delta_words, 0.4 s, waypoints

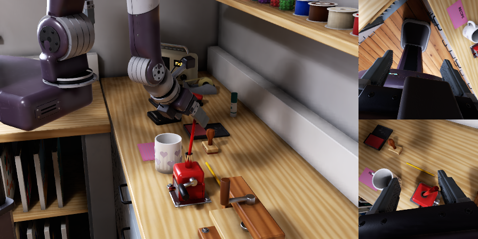R 31 420 1033, 45 71 54, 76 0 -64, 72. L -307 247 1310, 0 100 0, 86 0 -52, 94. Camera 645, 0 38 92, 100 0 0

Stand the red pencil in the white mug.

R right 0 tipaway 0 close 40 L near 1
